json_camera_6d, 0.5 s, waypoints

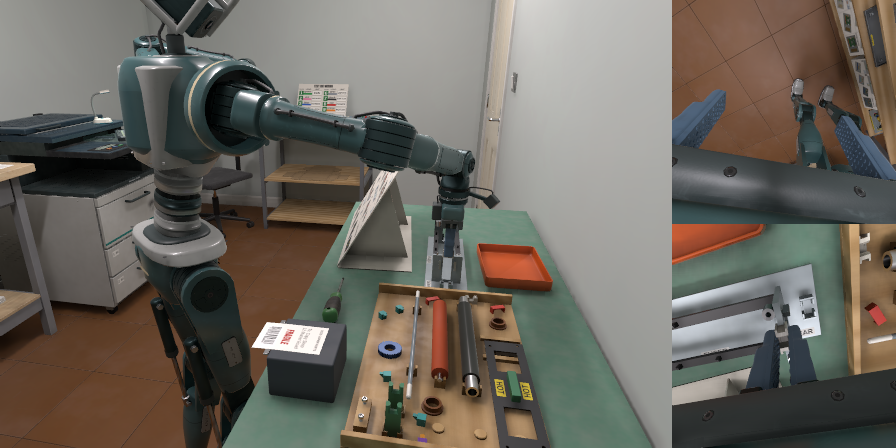R 265 61 1093, 0 94 35, -22 34 -91, 11. L -285 -297 1543, 1 94 35, 62 27 -74, 110. Base. Camera 532, -1 -94 -35
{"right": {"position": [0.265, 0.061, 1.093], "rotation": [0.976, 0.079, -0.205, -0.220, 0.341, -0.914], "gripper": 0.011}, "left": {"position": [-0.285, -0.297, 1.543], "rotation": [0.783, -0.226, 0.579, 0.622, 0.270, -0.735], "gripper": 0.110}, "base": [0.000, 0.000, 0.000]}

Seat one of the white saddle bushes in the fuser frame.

{"right": {"position": [0.264, 0.108, 1.110], "rotation": [0.976, 0.079, -0.205, -0.220, 0.340, -0.914], "gripper": 0.000}, "left": {"position": [-0.285, -0.297, 1.543], "rotation": [0.783, -0.226, 0.579, 0.622, 0.270, -0.735], "gripper": 0.110}, "base": [0.000, 0.000, 0.000]}
